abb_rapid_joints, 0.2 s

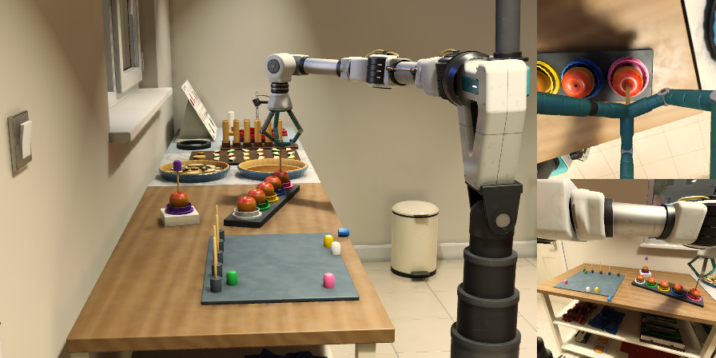R joints 84 77 -77 40 -95 92 -77, 457 -757 936, 1 0 -100, -77 -64 -1, 0, tips 0 -3 164, 4 3 164, -5 3 164. Torso joints 339. Base. Camera 571 1597 1379, -3 -98 -22, -100 3 -1
MoveAbsJ [84.4,76.7,-76.7,39.8,-95.1,91.6,-77.1], vmax, fine, tool0;
g_MoveTo 0.0;
Set_thumb [0.0,-2.9,164.1];
Set_index [4.3,3.4,164.3];
Set_middle [-4.7,3.3,164.1];
Set_torso [339.4];
Set_base [0.0,0.0,0.0];

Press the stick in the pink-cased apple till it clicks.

MoveAbsJ [84.3,76.5,-76.8,39.2,-95.3,91.9,-77.5], vmax, fine, tool0;
Set_thumb [0.0,-0.9,164.6];
Set_index [-0.7,-0.6,164.4];
Set_middle [-0.2,0.2,164.7];
Set_base [0.1,0.1,0.0];
